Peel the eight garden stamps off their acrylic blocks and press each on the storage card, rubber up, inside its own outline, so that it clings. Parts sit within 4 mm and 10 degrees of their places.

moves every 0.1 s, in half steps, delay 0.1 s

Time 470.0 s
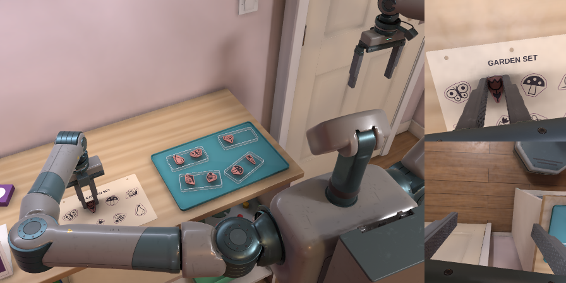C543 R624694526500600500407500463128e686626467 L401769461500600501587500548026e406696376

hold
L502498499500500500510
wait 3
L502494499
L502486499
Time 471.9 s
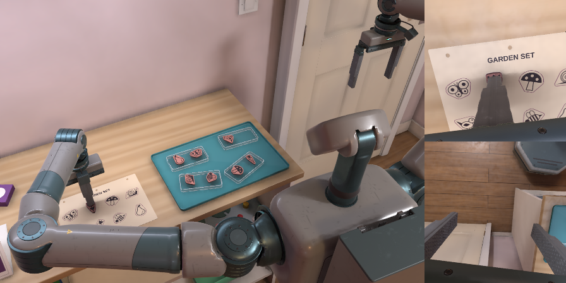C543 R624694526500600500407500463128e686626467 L402766461500600500587500548000e406695376

L502510499
L502508499
L502508499
L502506499
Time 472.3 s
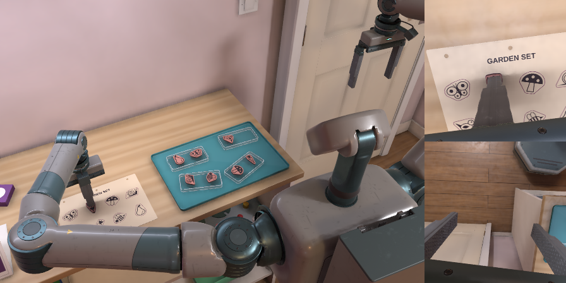C543 R624694526500600500407500463128e686626467 L402768461500600500587500548000e406696376

L502506499
hold
L502502499
L500494497
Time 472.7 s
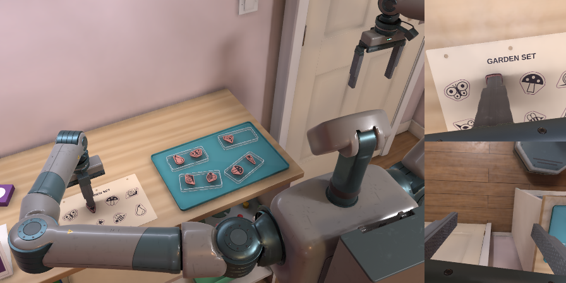C543 R625694526500600500407500463128e686626467 L402768461500600500587500548000e406696376

L504492492
L509492482
L512496480
L509502485
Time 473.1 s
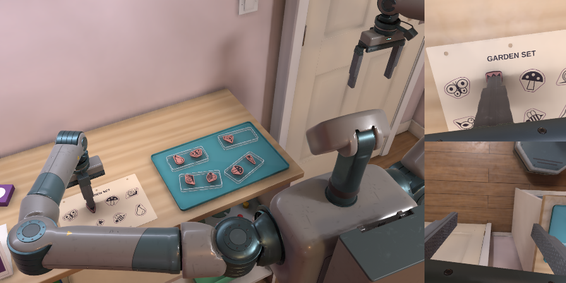C543 R624694526500600500407500463128e686626467 L403767459500600500587500548000e406696374

L505506493
L503508497e501492507
L502506499e499496506
Le501494507
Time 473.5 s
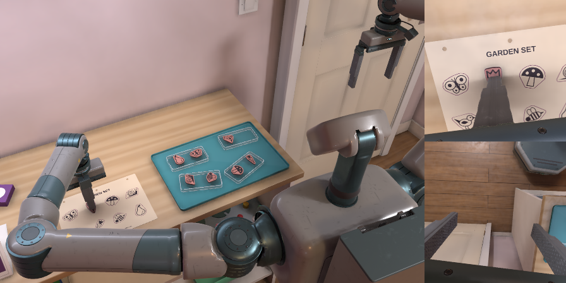C543 R625694526500600500407500463128e686626467 L403768458500600500587500548000e406695373

L502506499
hold
hold
hold
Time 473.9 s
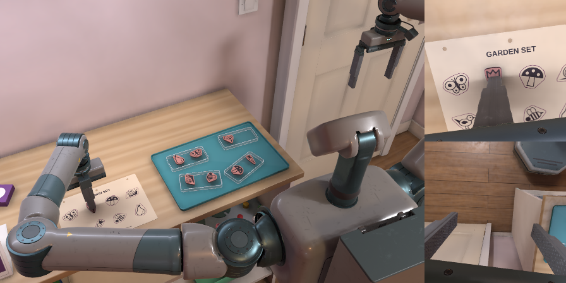C543 R625694526500600500407500463128e686626467 L403768458500600500587500548000e406695373

L502496499
L503484497500500500535
L508464501
L517444505
L544436516
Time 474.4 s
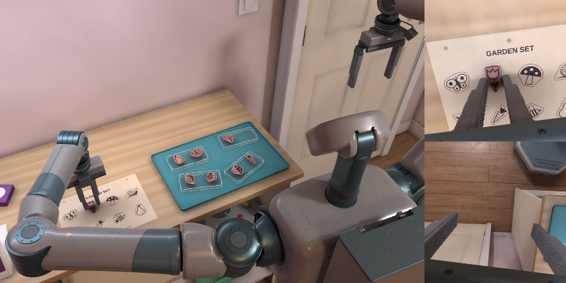C543 R624694526500600500407500463128e686626467 L404763459500600500587500548035e406694373

L574436528
L601448539
L616460545
L623474547
